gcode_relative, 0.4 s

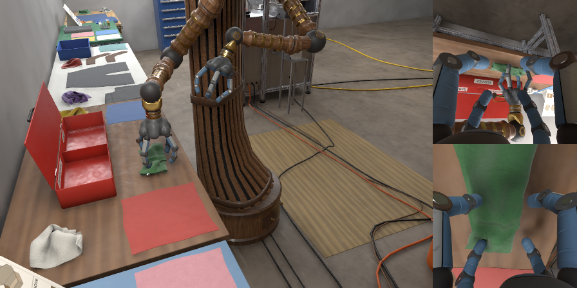R -44 -679 880, 0 -5 -100, 100 5 0, 108, tips 0 -64 179, 63 0 179, 0 63 179, -71 2 179. L 28 -360 1050, -21 -53 -82, 87 27 -40, 79, tips 0 50 179, 50 0 179, 0 -50 179, -50 0 179. Base. Camera 726 -1552 1599, -42 75 -51, 88 47 -3

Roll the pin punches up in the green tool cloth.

T1 G91 G1 X1.2 Y0.9 Z0.0 A0.0 B0.0 C0.0 S118.5
T1 M100 (thumb) 0.0 -5.2 -0.1
T1 M100 (index) 4.7 0.0 0.0
T1 M100 (middle) 0.0 4.7 0.0
T1 M100 (ring) -1.7 -1.7 -1.0
T2 G91 G1 X0.0 Y0.0 Z0.0 A0.0 B0.0 C0.0 S79.6
